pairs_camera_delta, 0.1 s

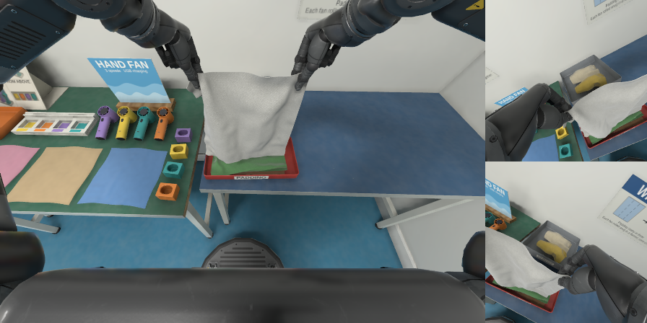R 122 -176 370, -21 54 82, -1 -83 55, 0, tips 16 36 125, 24 48 125, 7 49 127, -10 43 56, -22 42 51. L -101 -175 369, 21 53 82, 1 84 -55, 0, tips 15 -44 125, 25 -48 125, 6 -49 125, -10 -43 56, -22 -42 51. Base. Head 0 55. Camera 1378, 0 -54 -84

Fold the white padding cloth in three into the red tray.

R: position x=+4 y=+5 z=-1 thumb thumb_x=+5 thumb_y=+43 thumb_z=-23 index index_x=-6 index_y=-17 index_z=-9 middle middle_x=-4 middle_y=-21 middle_z=-14 ring ring_x=+0 ring_y=+0 ring_z=+0 little little_x=+0 little_y=+0 little_z=+0 | L: position x=+3 y=+4 z=+0 rotation rx=+0.0 ry=-0.1 rz=-0.1 thumb thumb_x=+6 thumb_y=-39 thumb_z=-23 index index_x=-8 index_y=+18 index_z=-9 middle middle_x=-2 middle_y=+17 middle_z=-11 ring ring_x=+0 ring_y=+0 ring_z=+0 little little_x=+0 little_y=+0 little_z=+0 | base forward=+0 left=+0 turn_left=+0.0 | head pan=+0.0 tilt=-0.1
